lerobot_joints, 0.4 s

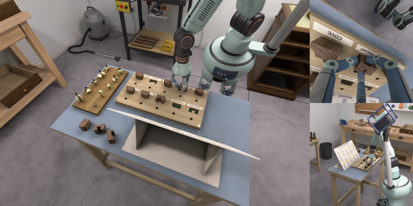R joints 37 21 119 26 35 -149, 337 -224 26, 9 12 -99, -1 99 12, 24, tips 0 -18 146, 18 10 146, -19 11 146. Torso joints 215. Base. Camera 912 -146 612, -57 -23 -79, -36 93 -1
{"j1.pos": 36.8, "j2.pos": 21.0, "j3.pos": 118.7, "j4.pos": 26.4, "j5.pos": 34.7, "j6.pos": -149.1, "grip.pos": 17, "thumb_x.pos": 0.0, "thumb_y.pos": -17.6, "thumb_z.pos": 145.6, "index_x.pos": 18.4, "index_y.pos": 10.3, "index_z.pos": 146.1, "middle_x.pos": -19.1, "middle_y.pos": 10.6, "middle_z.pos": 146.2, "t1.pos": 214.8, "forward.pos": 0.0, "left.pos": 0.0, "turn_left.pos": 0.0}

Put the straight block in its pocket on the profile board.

{"j1.pos": 36.9, "j2.pos": 21.0, "j3.pos": 118.7, "j4.pos": 26.5, "j5.pos": 34.6, "j6.pos": -149.2, "grip.pos": 24, "thumb_x.pos": 0.0, "thumb_y.pos": -22.5, "thumb_z.pos": 145.9, "index_x.pos": 22.8, "index_y.pos": 12.4, "index_z.pos": 146.4, "middle_x.pos": -23.4, "middle_y.pos": 13.1, "middle_z.pos": 146.6, "t1.pos": 214.8, "forward.pos": 0.0, "left.pos": -0.1, "turn_left.pos": 0.0}
